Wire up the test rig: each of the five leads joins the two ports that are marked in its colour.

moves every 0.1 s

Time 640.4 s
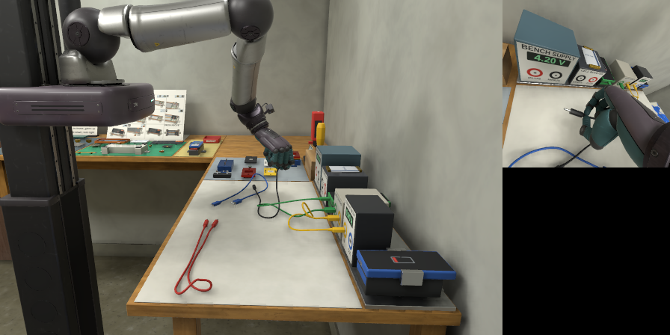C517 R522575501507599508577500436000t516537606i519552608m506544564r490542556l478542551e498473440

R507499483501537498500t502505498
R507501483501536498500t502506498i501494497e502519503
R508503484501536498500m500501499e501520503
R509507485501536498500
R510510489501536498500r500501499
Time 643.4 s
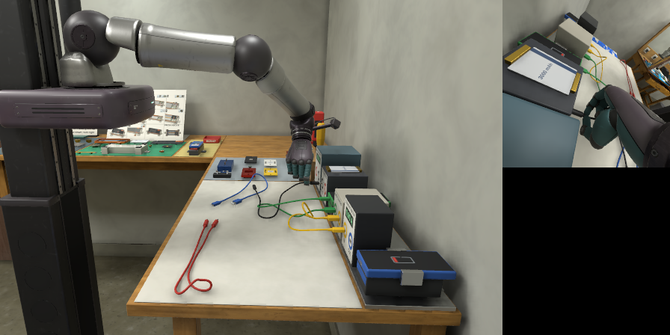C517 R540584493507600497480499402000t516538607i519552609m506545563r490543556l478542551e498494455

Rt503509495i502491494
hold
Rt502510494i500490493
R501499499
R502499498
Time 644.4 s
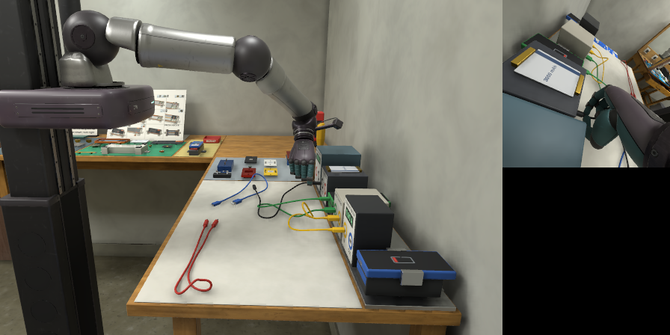C517 R542584493506600497480499402000t516538606i520552609m506545563r490543556l478542551e498495456

R508499498
R507498498
hold
hold
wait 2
R501499498
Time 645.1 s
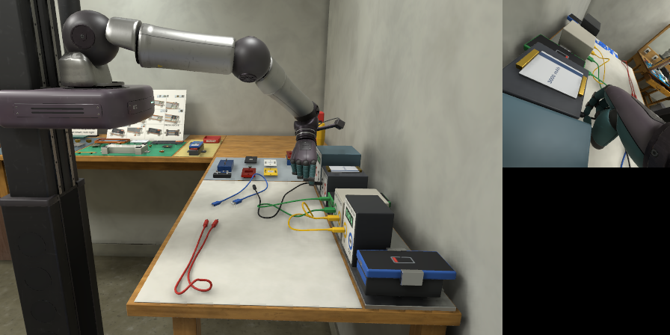C517 R544584493506600497480499402000t514538606i520552608m506545563r490543556l478542551e498495457

R498500498
Rt504506496i501494495m500499503r500499502l500500501
R498499499t503500498i499503498m500498507r500499504l501498505
Rt502495500i498509499m500500508r500497507
Rt502495501i498509501m500499508r500498507l501498506
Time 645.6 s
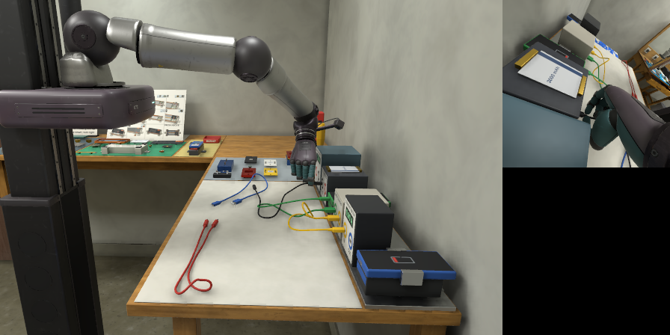C517 R543584493507600497480499402000t517535606i519558607m506544570r490541562l479540556e498495456

Rt502495501m500500505r500499505
Rt501498500m500500502r500500502l500500502
Rm500500501r500500502l500500501
Rl500500501
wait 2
R498490499t500497500i500503499
R497481499
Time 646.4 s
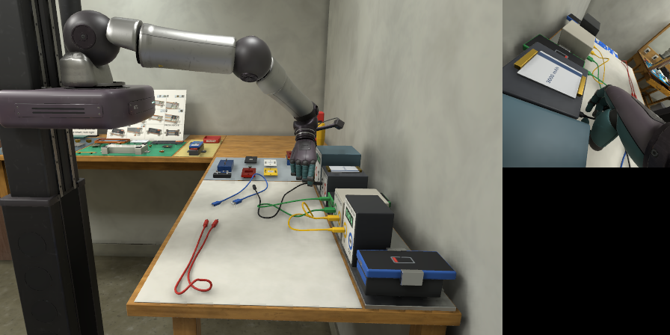C517 R543584493507600497480499402006t518532606i518562608m506543574r490540566l479539560e498495456

R493474499500495500500
R487474500500490500500e502481485
R480477500500484500500e502482481
R474481500500479500500t500502500i500499500
R469486501500473501500t500503499i500498499m500500499r500500499
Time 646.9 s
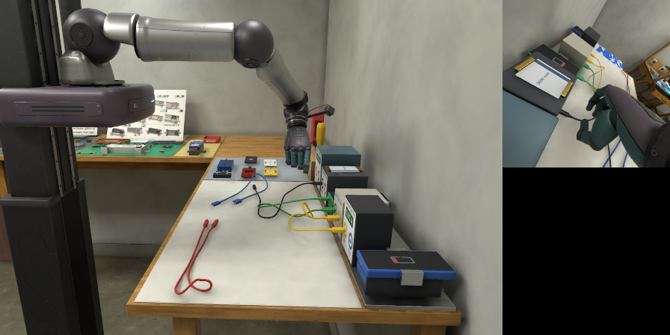C517 R537574493507600498496499400009t518530606i518564607m506543574r490540566l479539560e499486449

R467490501500469501500t500502500i500497500m500501500r500500499
R467494503500466501500t500502499i500497499m500500499l500500499
R468496504500465501500t500500501i500501501m500500501r500500501l501500500
R470498504500465501500t500502499i500498499m500500499r500500499l500500499
R470499505500465501500t500499501i500501501m500500501r500500501l500500501e498486486
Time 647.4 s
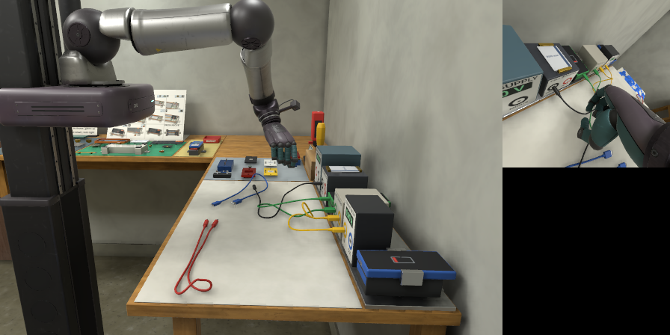C517 R525571495506600501540499408005t518533606i518562607m506543574r490540566l479539559e498477441

R471500505500465501500t500502499i501497499m500500499r500500499l500500499
R472501506500465500500t500499501i500500501m500500501r500500501l500500501
R473502506500465500500
R472504507500465501500
R473508509500465501500e498493491
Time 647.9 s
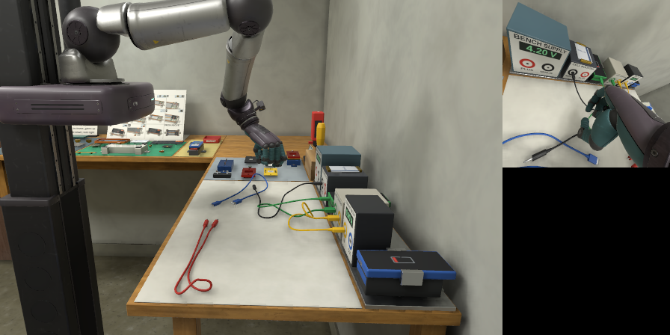C517 R512572498504600504584499445005t518533606i518561608m507543574r490540566l478539560e497471437

R475511510501466501500
R479517511501467500500
R483520512500469500500
R488524513500473500500
R493525513500477500500e502513503
